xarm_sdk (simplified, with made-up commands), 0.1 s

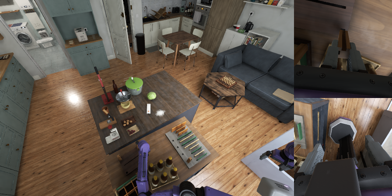R 401 -240 413, 0 0 -100, -35 -94 0, 94. L 262 604 139, 0 0 -100, 80 -60 0, 23. Base. Camera -82 421 1315, 64 25 -73, 33 -94 -3
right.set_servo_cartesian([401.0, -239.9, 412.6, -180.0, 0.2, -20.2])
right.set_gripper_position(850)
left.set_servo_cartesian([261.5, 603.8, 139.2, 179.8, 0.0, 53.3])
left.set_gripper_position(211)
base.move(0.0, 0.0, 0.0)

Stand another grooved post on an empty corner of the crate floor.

right.set_servo_cartesian([401.2, -240.0, 412.5, -180.0, 0.2, -20.2])
left.set_servo_cartesian([261.0, 603.0, 127.9, 179.8, 0.1, 53.3])
left.set_gripper_position(0)
base.move(0.1, 0.0, 0.0)
